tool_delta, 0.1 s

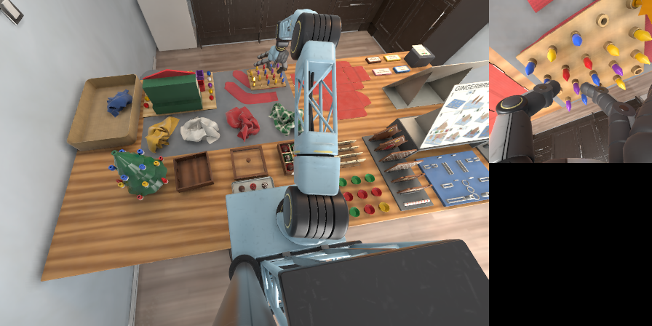R 197 782 1052, -2 96 28, -92 -12 38, 32, tips 0 -29 176, 30 125 157, 0 27 178, -30 125 157. Base. Camera 1655, 0 90 43, 100 0 0

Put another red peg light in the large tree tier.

R496498507500499500499t500500500i500500500m500500500r500499501 B500500500
